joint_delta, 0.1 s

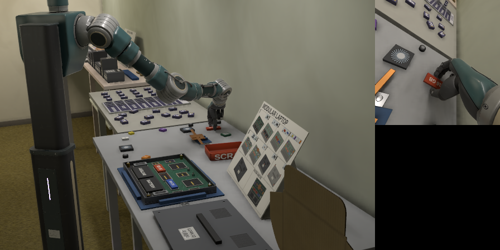R joints 27 36 -1 49 65 -60 -60, 575 -439 17, 0 1 -100, 90 44 0, 36, tips 15 21 125, 23 72 125, 7 72 125, -10 41 66, -22 40 59. Torso joints 812. Base. Camera -1691 -999 704, 92 28 -28, 28 -96 -4

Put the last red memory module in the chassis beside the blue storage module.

R501498500493500505494492t500505500i500496500m500495500r500500500l500500500 B500500500
